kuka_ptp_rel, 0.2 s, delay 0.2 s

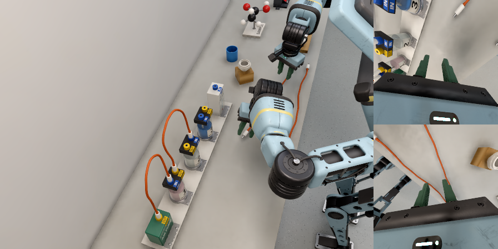R joints 127 32 -93 116 -86 92 18, 439 -113 179, 8 -6 -99, 90 -42 10, 33. L joints 130 47 -99 119 -100 89 -2, 496 227 175, 28 15 -95, -91 -27 -31, 33. Torso joints 403. Base. Camera 292 925 1103, 35 -55 -76, -91 -41 -12

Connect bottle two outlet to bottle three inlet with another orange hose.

R: PTP_REL {A1 0.10, A2 1.96, A3 -1.94, A4 -0.46, A5 0.21, A6 4.01, A7 -4.34}
L: PTP_REL {A1 -0.43, A2 -7.44, A3 -1.74, A4 -5.38, A5 0.91, A6 3.92, A7 -3.82}
